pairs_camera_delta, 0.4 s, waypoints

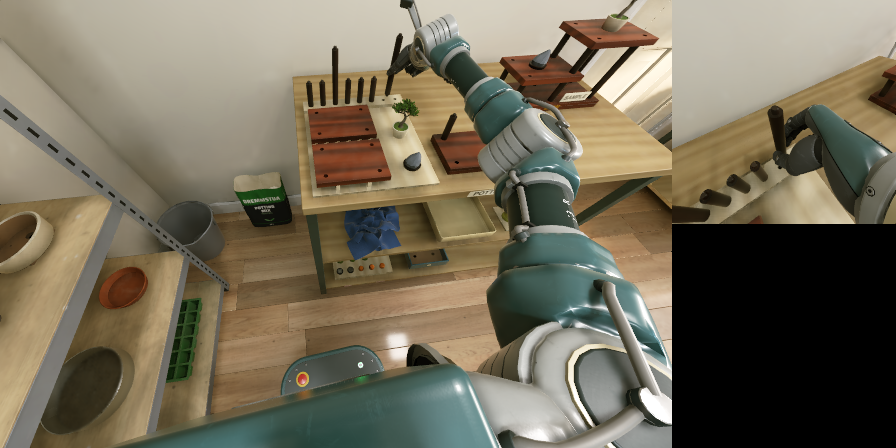R 171 -458 712, -50 4 86, 65 -65 40, 12, tips 15 33 124, 24 59 126, 6 61 125, -10 41 57, -22 42 52. Base. Camera 1302, 0 -52 -85

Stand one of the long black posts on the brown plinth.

position x=+89 y=+25 z=-27 rotation rx=-0.5 ry=+3.6 rz=+4.5 grip=-12 thumb thumb_x=+1 thumb_y=+8 thumb_z=-2 index index_x=-1 index_y=-4 index_z=-1 middle middle_x=+0 middle_y=-4 middle_z=-1 ring ring_x=+0 ring_y=+1 ring_z=-1 little little_x=+1 little_y=-1 little_z=+0 | base forward=+0 left=+0 turn_left=+0.0
